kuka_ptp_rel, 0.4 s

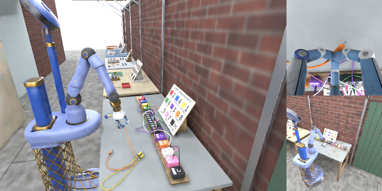R joints -7 20 -30 138 -139 -20 65, 387 -105 920, 17 0 -99, 55 83 9, 0, tips 0 -8 133, 6 3 130, -7 6 134. Torso joints 577. Base. Camera 344 -1199 1618, 17 91 -38, 98 -19 -2

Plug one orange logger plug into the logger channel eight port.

PTP_REL {A1 -44.06, A2 6.91, A3 -22.30, A4 0.50, A5 -23.16, A6 4.18, A7 33.22}
GRIP(2.4)
SET_thumb({thumb_x 0.0, thumb_y 2.0, thumb_z -1.9})
SET_index({index_x -2.0, index_y -1.0, index_z -2.8})
SET_middle({middle_x 3.0, middle_y -1.0, middle_z -2.8})
